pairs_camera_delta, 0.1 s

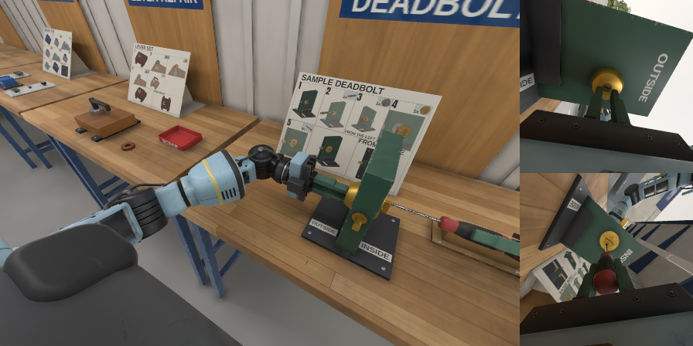R 404 114 404, -86 -31 40, -41 -2 -91, 29. L 182 44 485, 85 35 -40, 0 -76 -65, 15. Base. Camera 490, 0 -76 -65

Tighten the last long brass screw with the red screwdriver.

R: position x=+7 y=+2 z=-2 rotation rx=-3.2 ry=-0.6 rz=+1.5 grip=-29 | L: position x=+0 y=+0 z=+0 | base forward=+0 left=+0 turn_left=+0.0
